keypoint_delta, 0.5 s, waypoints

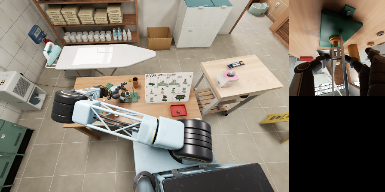R -166 987 588, 69 64 34, -36 -11 93, 40, tips 0 -33 176, 30 95 176, 0 30 178, -30 95 176. Base. Camera 1880, 0 87 49, 100 0 0

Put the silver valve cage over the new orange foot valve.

R499506499496496515507499487t500511496i500500500m500482495r500500500 B500500500
